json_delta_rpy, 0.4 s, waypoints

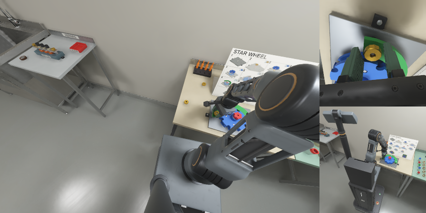R 360 -92 65, 0 0 -100, 93 38 0, 37. Base. Head 12 60. Camera 5 180 638, 49 10 -87, 21 -98 0

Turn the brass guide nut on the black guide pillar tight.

{"arm": {"position": {"x": 0.2, "y": -0.3, "z": -0.2}, "rotation": {"roll": 0.0, "pitch": 0.0, "yaw": 17.7}, "grip": 0.00}}
